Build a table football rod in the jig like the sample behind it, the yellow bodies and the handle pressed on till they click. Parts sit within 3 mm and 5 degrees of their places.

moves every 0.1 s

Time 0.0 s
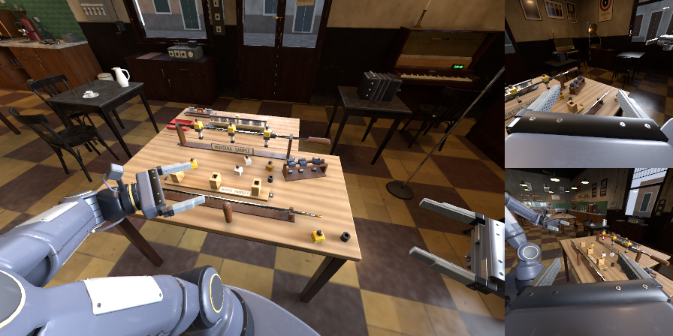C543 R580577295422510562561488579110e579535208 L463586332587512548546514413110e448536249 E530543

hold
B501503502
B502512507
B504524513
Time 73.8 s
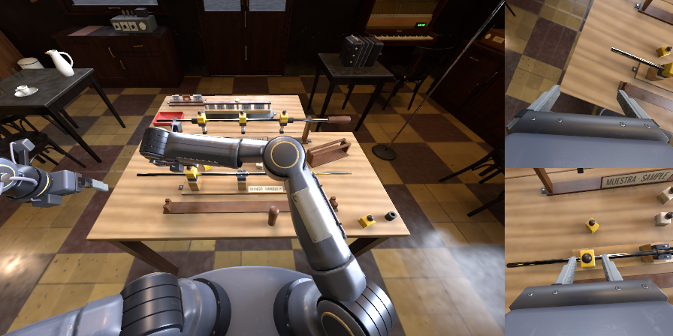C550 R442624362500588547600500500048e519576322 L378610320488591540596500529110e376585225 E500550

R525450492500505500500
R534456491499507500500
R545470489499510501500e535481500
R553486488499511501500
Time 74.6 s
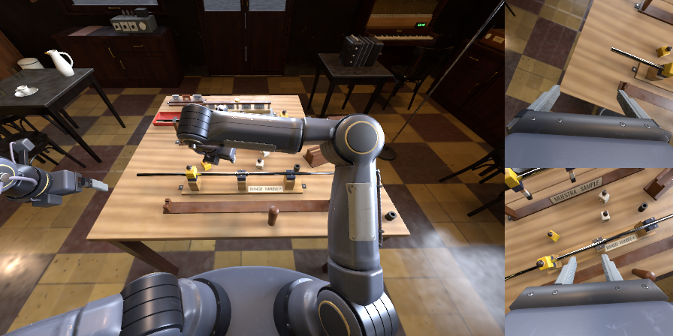C550 R481608352512589544596501472048e549559319 L378610321488591540596500529110e375585225 E500550

R559500485498512501500e547491489
R558500486498513500500e545490484
R558501486499513500500e544489479
R559501485499513500500e545488475
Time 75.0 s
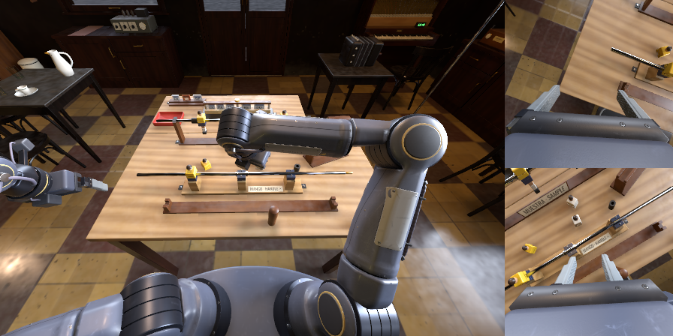C550 R505608346518590540589502455048e569554312 L378609321488591540596500529110e375585225 E500550

R558500485498512501500e543489470
R558500485498512501500e541489465
R559500485499513500500e539489459
R558499485499512500500e534489454
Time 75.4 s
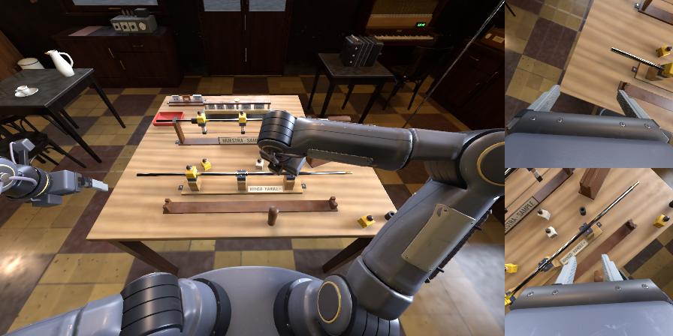C550 R529608341524591535580502440048e587549297 L378610321488591540596500529110e375585225 E500550

R558500485499512500500e530489449
R557500485499512501500e523488446
R554500485499512501500e518490447
R552500486499511500500e521502460
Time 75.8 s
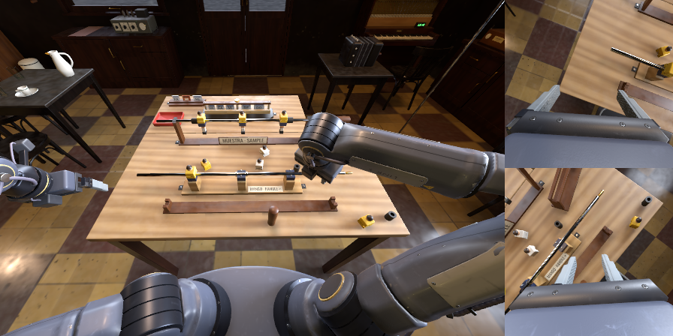C550 R552608335528591529569502427048e598545275 L378610321488591540596500529110e375585225 E500550

R553500486498511500500e528514470
R556500486499512500503e530518471
R559500485499513500500e528519468
R559500485499513500500e527522469
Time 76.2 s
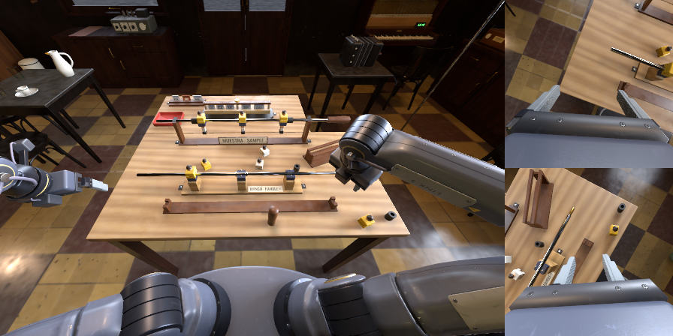C550 R575608329532592523555501417051e609552261 L378610321488591540596500529110e375585225 E500550

R558505485499513501500
R556511486499512500500
R550523487499511500500
R541535489499509500500
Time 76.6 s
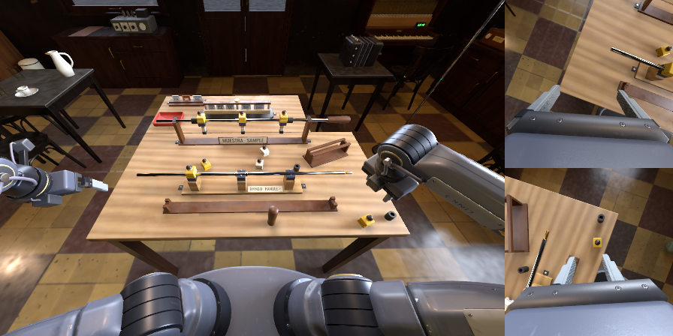C550 R596615323534593516541501409051e619562250 L378610321488591540596500529110e375585225 E500550

R530547492499507500500
R520552495499504500500e511518497
R515555496500503500500e512520501
R512554497500502500500e511520505
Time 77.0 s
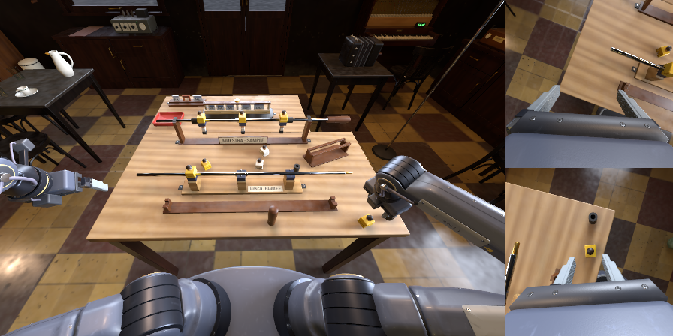C550 R605637321535593513535500406051e624571247 L378610321488591540596500529110e375585225 E500550

R508544499e510518507
R505533500500501500500e508515507
R503519500e505510504
R501507500
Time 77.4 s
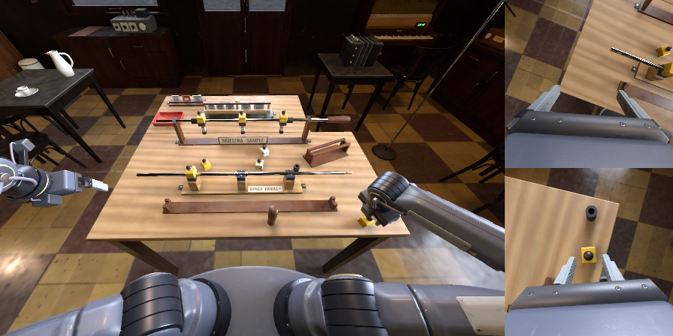C550 R607649322535593512534500406051e627577250 L378609321488591540596500529110e375585225 E500550

hold
hold
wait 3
R503513500500500500497
R506526502501500500495
